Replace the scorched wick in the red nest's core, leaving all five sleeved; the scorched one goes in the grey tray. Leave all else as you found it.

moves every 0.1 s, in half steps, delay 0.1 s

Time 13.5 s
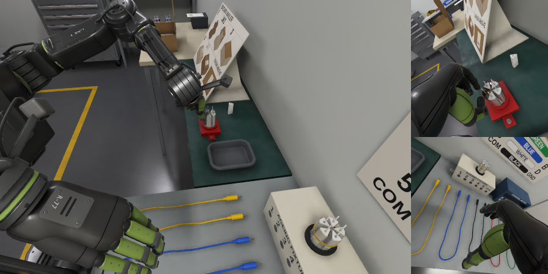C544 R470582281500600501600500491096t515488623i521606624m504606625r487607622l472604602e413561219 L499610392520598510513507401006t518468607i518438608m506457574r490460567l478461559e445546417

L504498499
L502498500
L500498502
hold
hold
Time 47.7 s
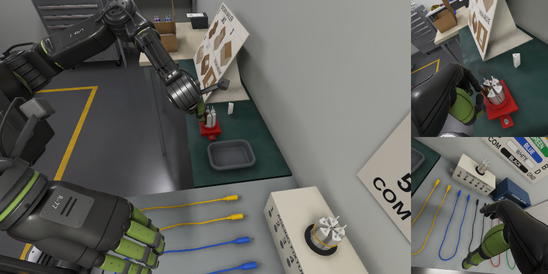C544 R470582281500600501600500491096t515488623i521606624m504606625r487607622l472604602e413561219 L499613392524596512519507402000t517463606i519442608m507457574r490460567l479461560e445545414

L496494501
L498492500500498500500t500504501i499496500
L498492500
L498492500t500502500
L500496500
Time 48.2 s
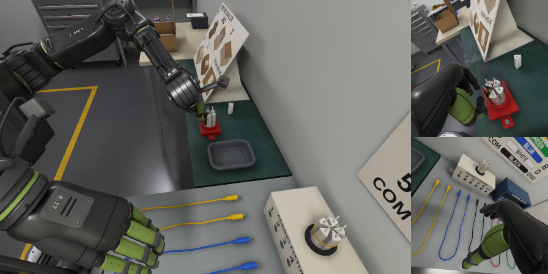C544 R470582281500600501600500491096t515488623i521606624m504606625r487607622l472604602e413561219 L498611392524596512520507402006t517468607i518438608m507457574r490460567l479461560e445544415

hold
L500498502
hold
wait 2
L504498499
L508500500
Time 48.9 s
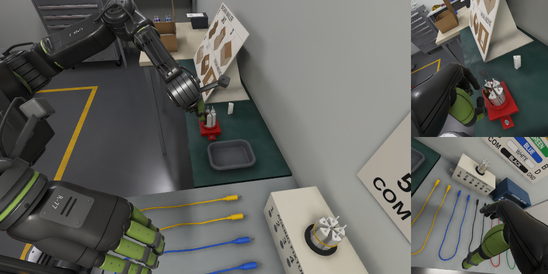C544 R470582281500600501600500491096t515488623i521606624m504606625r487607622l472604602e413561219 L499611392524596512520507402006t517469606i518437608m507457574r490460567l479461560e445544414

L508500500
L504498501
L502498502
hold
hold
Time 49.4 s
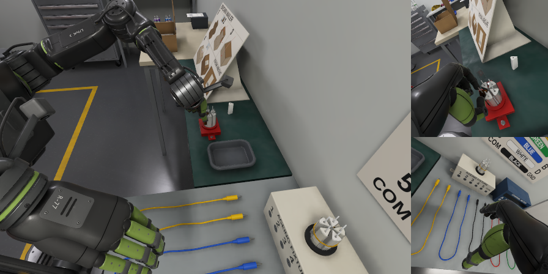C544 R470582281500600501600500491096t515488623i521606624m504606625r487607622l472604602e413561219 L501611392524596512520507402006t517469606i518437608m507457574r490460567l479461560e446545413

hold
hold
hold
L498496502
hold
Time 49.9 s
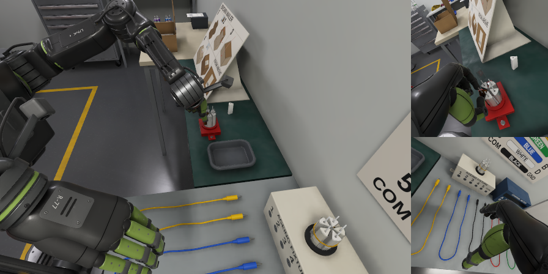C544 R470582281500600501600500491096t515488623i521606624m504606625r487607622l472604602e413561219 L501611392524596512520507402007t517469606i518437608m507457574r490460567l479461560e446545413

hold
hold
Lt500495500i500505500
hold
Li500505500
Lt500502500i500501499
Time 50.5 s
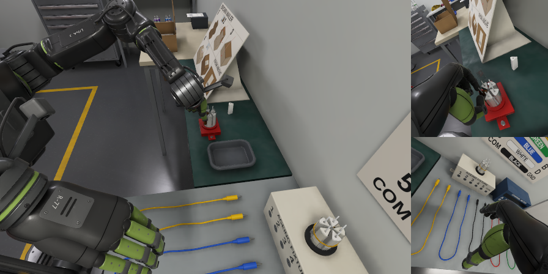C544 R470582281500600501600500491096t515488623i521606624m504606625r487607622l472604602e413561219 L501611392524596512520507402002t517466606i518440609m507457574r490460567l479461560e446545414

Lt501501499i501502498m500500498r500500498l500500498
L498500502i501503498m500500497r500500497
Ll500500497
Li500501500m500500498r500499498
Lt500499500
hold
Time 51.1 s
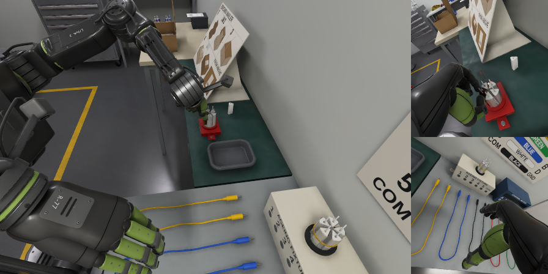C544 R470582281500600501600500491096t515488623i521606624m504606625r487607622l472604602e413561219 L501611392524596512520507402001t518466605i519443607m507457571r490460564l478461557e446545414

Lr500500499
Ll501500500
Lt500501501i500498501m500500501r500500501l501500501
Lt500503501i499495501m500500502r500500502l500500502
Li499495501l500500502
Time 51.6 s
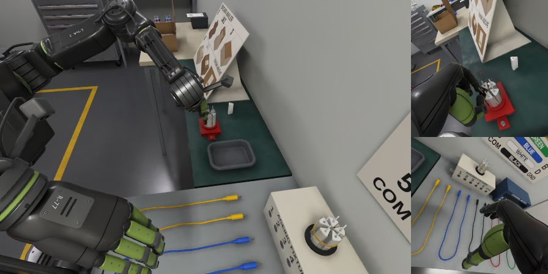C544 R470582281500600501600500491096t515488623i521606624m504606625r487607622l472604602e413561219 L501611392524596512520507402001t518466606i519442607m507457571r490459563l479461557e446545414

Li499495500m500500503r500500502l500500502
Li500498500
hold
L496500501
hold
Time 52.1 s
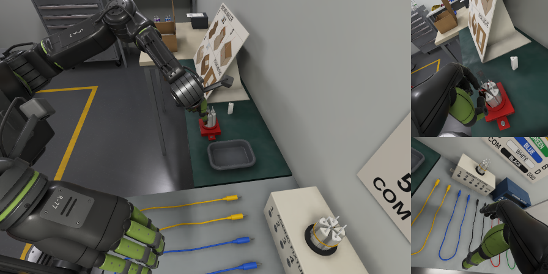C544 R470582281500600501600500491096t515488623i521606624m504606625r487607622l472604602e413561219 L501611392524596512520507402006t518468606i518437608m507457574r490459566l479461559e446545414

hold
hold
L498500500500496500500
L498500500500492500500
L498500498500494500500
hold
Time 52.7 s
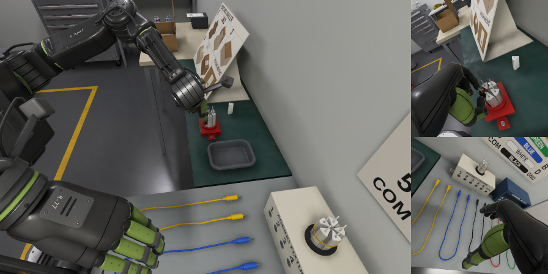C544 R470582281500600501600500491096t515488623i521606624m504606625r487607622l472604602e413561219 L501612392524596513523507403006t518468606i518437608m507457574r490459566l479461559e446546413

hold
hold
L498496502
Lt500495500i500505500
hold
Li501505500
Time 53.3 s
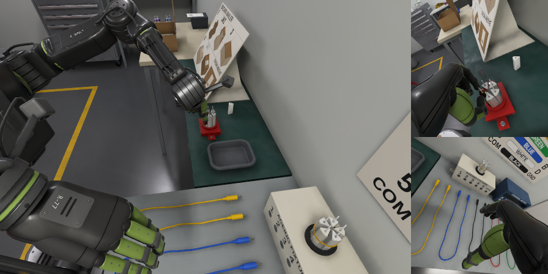C544 R470582281500600501600500491096t515488623i521606624m504606625r487607622l472604602e413561219 L501611392523596513524507403003t518466606i518439608m507457574r490459566l479461559e446546413

Lt500502499i500501499
Lt500501499i500502499m500500498r500500499l500500499
Lt500500499m500500497r500500498l500500498
Li500502499
Lm500500498r500500498l501500498
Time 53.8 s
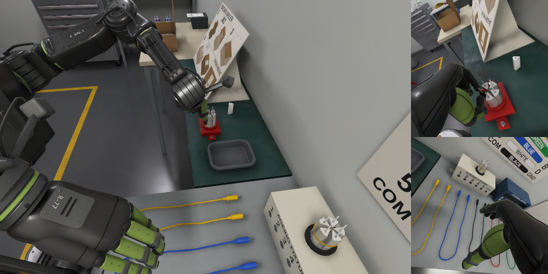C544 R470582281500600501600500491096t515488623i521606624m504606625r487607622l472604602e413561219 L501611392523596513524507403003t518467606i518441608m507457572r490459564l478461558e446546413

hold
Lt500498499
L498496500
L498494500
L498488500
L498484500
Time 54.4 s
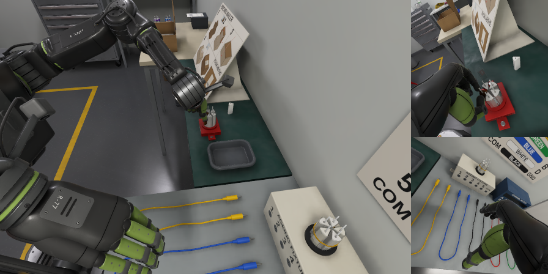C544 R470582281500600501600500491096t515488623i521606624m504606625r487607622l472604602e413561219 L501611392523596513524507403003t517467606i518441608m507457571r490459563l479461557e446545413

L498480502e495486497
L498480502
L498480500
L498478500
L500478500
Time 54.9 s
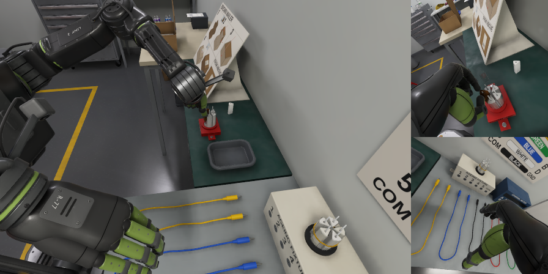C544 R470582281500600501600500491096t515488623i521606624m504606625r487607622l472604602e413561219 L501606392523596513524507403003t517467606i518441608m507457571r490459563l479461557e445543413

L500478500
L498478500
L498478500
L498478502
L498480500
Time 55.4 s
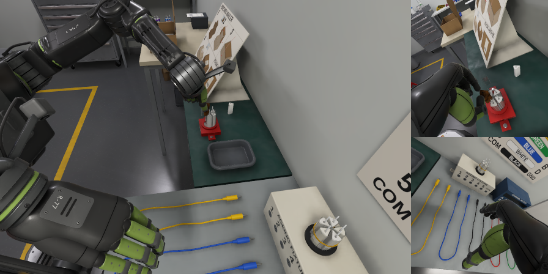C544 R470582281500600501600500491096t515488623i521606624m504606625r487607622l472604602e413561219 L501601392523596513524507403003t517467606i518441608m507457571r490459563l479461557e444540413

L498484500
L498488500
hold
hold
hold
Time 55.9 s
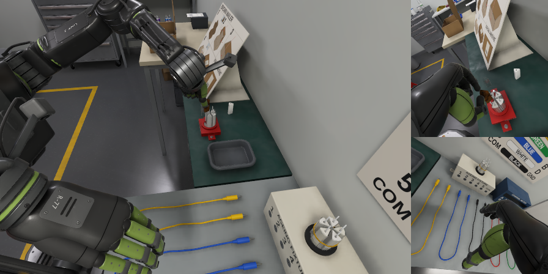C544 R470582281500600501600500491096t515488623i521606624m504606625r487607622l472604602e413561219 L501597392523596513524507403003t517467606i518441608m507457571r490459563l479461557e443539413

L498492502
L498488502
L498482500
L500478498
L503480493
L506484489500502500500
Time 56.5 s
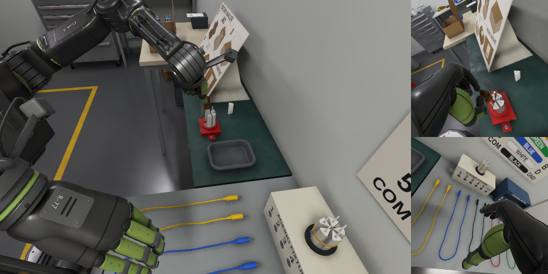C544 R470582281500600501600500491096t515488623i521606624m504606625r487607622l472604602e413561219 L501594392523596513524507403003t517467606i518441608m507457571r490459563l479461557e443538412

L508488482500504500500
L512494477500506500500
L513500475500506500500
L513502475500506498500e506500472
L513502475500506498500
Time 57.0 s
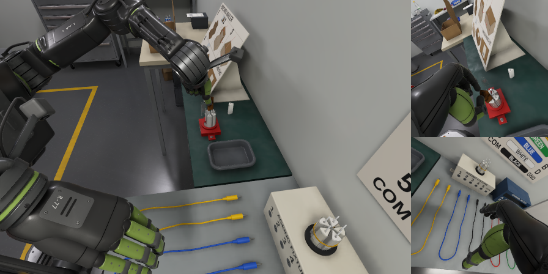C544 R470582281500600501600500491096t515488623i521606624m504606625r487607622l472604602e413561219 L504592386523596512520507402003t517467606i518441608m507457571r490459563l479461557e444538407

L513504475500506500500
L513508477500506500500
L512512477
L512514479498504498500
L512514479498506498500
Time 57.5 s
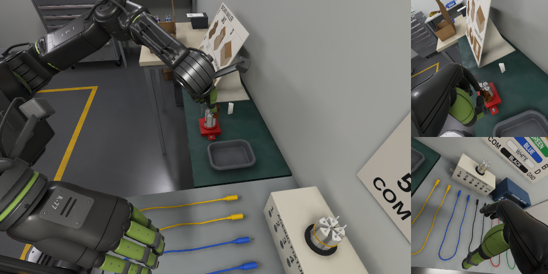C544 R470582281500600501600500491096t515488623i521606624m504606625r487607622l472604602e413561219 L508594379524596511516507402003t517467606i518441608m507457571r490459563l479461557e446539400

L512514479500506500500
L512514479500506500500
L512514479
L510516479500504500500
L510516479500506500500
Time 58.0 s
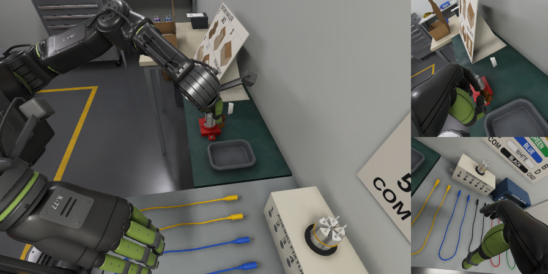C544 R470582281500600501600500491096t515488623i521606624m504606625r487607622l472604602e413561219 L512599373525596509511507401003t517467606i518441608m507457571r490459563l479461557e448543394

L512514479500506498500
L512514479500504498500
L512514479500504500500
L510516479500506500500
L510516479
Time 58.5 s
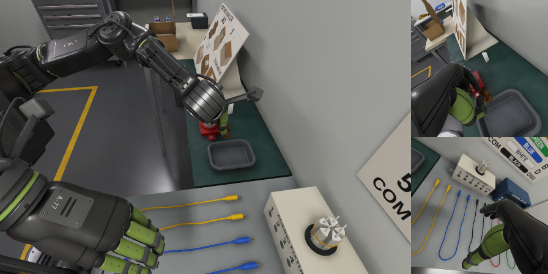C544 R470582281500600501600500491096t515488623i521606624m504606625r487607622l472604602e413561219 L516604367525596508506507400003t517467606i518441608m507457571r490459563l479461557e450548388

L510514479500504498500
L510516481500506500500
L509518484
L508522488500502500500
L505524493500502498500e503514483
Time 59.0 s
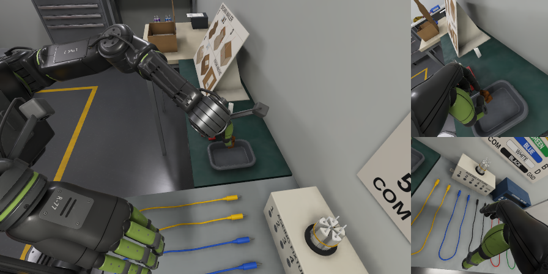C544 R470582281500600501600500491096t515488623i521606624m504606625r487607622l472604602e413561219 L519609361525596507502507400003t517467606i518441608m507457571r490459563l479461557e451553381

L501524496
L498520498
L498518502
L498512502
L498508502i500501500
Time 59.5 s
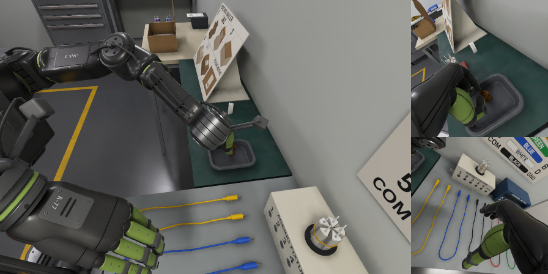C544 R470582281500600501600500491096t515488623i521606624m504606625r487607622l472604602e413561219 L520615359526596507501507400003t517467606i518441608m507457571r490459563l479461557e452556379

Lt500499500
Lt500501500i500499500
Lt500504501i500497499
Lt500506502i499494500
Lt500506501i499492500m500500502r500500502l500500501
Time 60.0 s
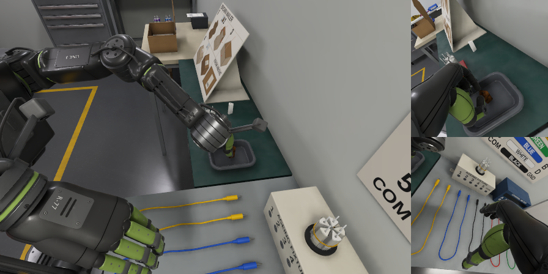C544 R470582281500600501600500491096t515488623i521606624m504606625r487607622l472604602e413561219 L520616359526596507501507400004t517468606i518440608m507457571r490459563l479461557e452557379

Lt500504500l500500502
Lt500502499m500500503
Lr500500502l500500502
hold
hold
hold
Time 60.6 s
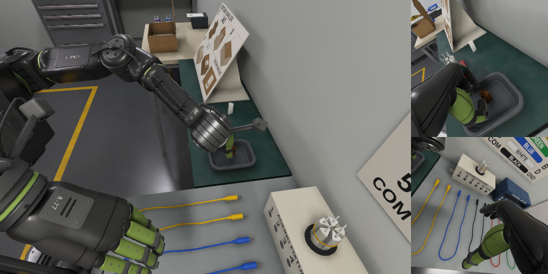C544 R470582281500600501600500491096t515488623i521606624m504606625r487607622l472604602e413561219 L520616359526596507501507400014t517474607i517432608m507457574r490460566l479461560e452557379

hold
L497498503
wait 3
L493482504
L487464505
L490442519500502500500
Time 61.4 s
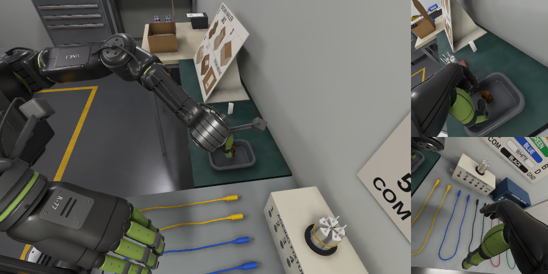C544 R470582281500600501600500491096t515488623i521606624m504606625r487607622l472604602e413561219 L520615360526596507501507400014t517474607i517432608m507457574r490460566l479461560e452556380

L496432538500506500500
L500452569498510500500e490454570
L500482596498514500500e489464592
L501496610500514498500e483476604
L500498608500514498500e478484601
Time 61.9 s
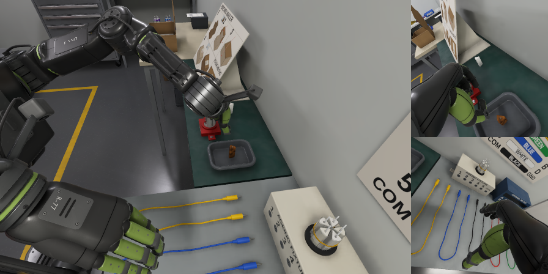C544 R470582281500600501600500491096t515488623i521606624m504606625r487607622l472604602e413561219 L519603373527596505494507400014t517474607i517432608m507457574r490460566l479461560e449545396

L500498606500516498500e474490598
L500498606500516498500e472504598
L500498608500514498500e466516599
L502502604500514498500
L499518584500512498500
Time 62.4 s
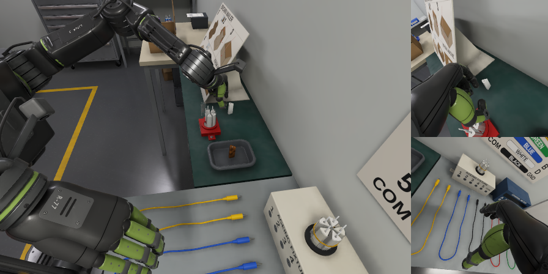C544 R470582281500600501600500491096t515488623i521606624m504606625r487607622l472604602e413561219 L519603403529596500480506402014t517474607i517432608m507457574r490460566l479461560e441544424

L498536560500508498500e482538551
L498552531
L498556511
L500534498
L498510498
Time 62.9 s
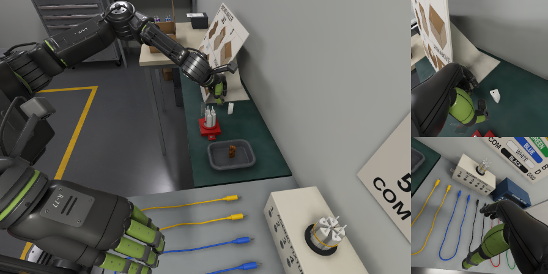C544 R470582282500600501600500491096t515488623i521606624m504606625r487607622l472604602e413561219 L519614417529596498474506404014t517474607i517432608m507457574r490460566l479461560e437552435

hold
hold
hold
hold
L500498498
hold
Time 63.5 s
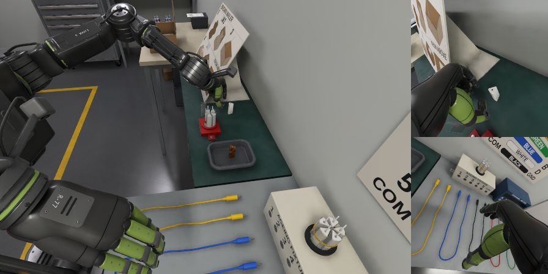C544 R470582282500600501600500491096t515488623i521606624m504606625r487607622l472604602e413561219 L519616417530595498474506404014t517474607i517432608m507457574r490460566l479461560e437553435

hold
hold
L515506495500504500500
L531514491500508500500
L527514492
L517508494
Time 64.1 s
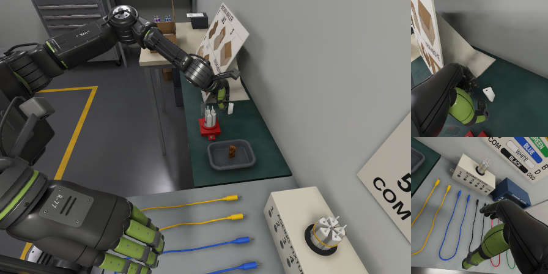C544 R470582282500600501600500491096t515488623i521606624m504606625r487607622l472604602e413561219 L523618416529596497471506405014t517474607i517432608m507457574r490460566l479461560e439554433

hold
hold
L498496500t500495500i500505500
hold
Li501505500
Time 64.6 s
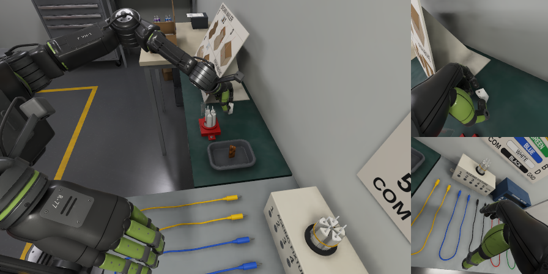C544 R470582282500600501600500491096t515488623i521606624m504606625r487607622l472604602e413561219 L525619415529596497471506405013t517473607i517433608m507457574r490460566l479461560e441556431

Lt500498500i501505500
Li501505500
Lt500498500i500505500
Lt500497500i500505500
Lt500500499i500501499
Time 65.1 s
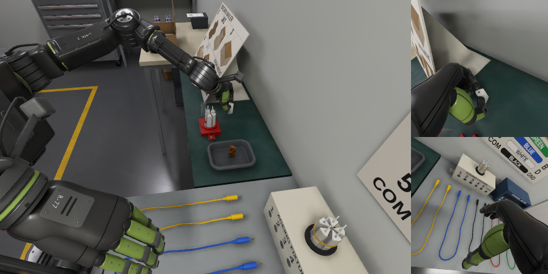C544 R470582282500600501600500491096t515488623i521606624m504606625r487607622l472604602e413561219 L525619415529596497470506405005t517468607i518441608m507457574r490460566l479461560e441556431

Lt500499498i500501498m500500497r500500497l500500498
hold
Lt501497499i501503499m500500497l501500497
Lm500500497r500500497
Ll500499498
